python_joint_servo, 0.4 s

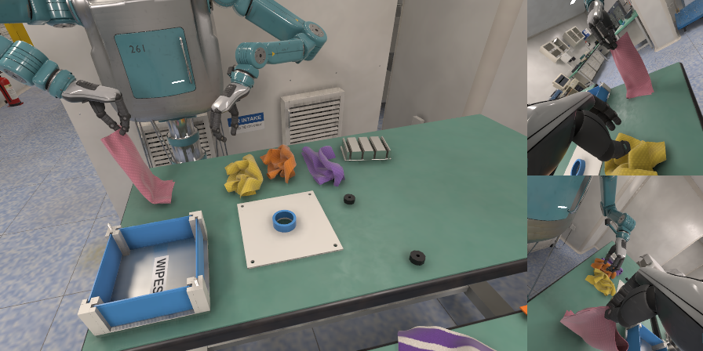R joints 110 46 -125 118 -56 22 135, 380 -80 209, 1 17 -99, 5 98 17, 0, tips 14 38 124, 18 50 125, 3 46 125. L joints 13 59 -34 136 47 -56 7, 344 175 133, 6 -6 -100, -65 75 -8, 32, tips 15 -23 124, 21 -70 125, 4 -70 125. Torso joints 366. Base. Camera 1102 175 503, -81 10 -57, 18 98 -8
right.servo_j([1.919, 0.796, -2.190, 2.060, -0.986, 0.384, 2.347])
right.gripper.move(0.000)
right.move_thumb(0.014, 0.038, 0.124)
right.move_index(0.018, 0.050, 0.125)
right.move_middle(0.003, 0.046, 0.125)
left.servo_j([0.228, 1.023, -0.586, 2.373, 0.819, -0.975, 0.124])
left.gripper.move(0.032)
left.move_thumb(0.015, -0.023, 0.124)
left.move_index(0.021, -0.070, 0.125)
left.move_middle(0.004, -0.070, 0.125)
torso.move(0.366)
base.move(0.000, 0.000, 0.000)

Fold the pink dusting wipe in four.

right.servo_j([2.127, 0.763, -2.261, 2.090, -0.955, 0.483, 2.448])
right.move_thumb(0.017, 0.057, 0.118)
right.move_index(0.019, 0.035, 0.120)
right.move_middle(0.004, 0.041, 0.122)
left.servo_j([0.230, 1.023, -0.585, 2.376, 0.819, -0.979, 0.126])
left.gripper.move(0.031)
